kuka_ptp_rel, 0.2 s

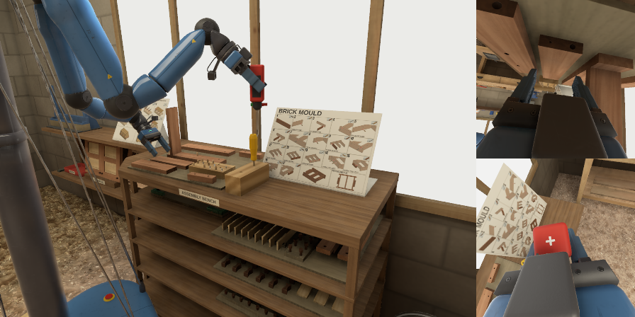R joints 5 12 119 -24 -92 25, 576 -350 384, 54 -45 -71, -64 -77 0, 46. L joints 36 1 72 45 -85 72, 427 271 65, 32 -64 -70, 90 44 0, 73. Torso joints 845. Base. Camera 32 -1132 455, 48 82 -30, 86 -51 -3

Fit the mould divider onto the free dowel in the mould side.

R: PTP_REL {A1 0.02, A2 0.05, A3 -0.12, A4 0.02, A5 0.04, A6 0.01}
R: GRIP(36.5)
L: PTP_REL {A1 -0.11, A2 0.95, A3 -3.38, A4 -0.20, A5 1.61, A6 -1.24}
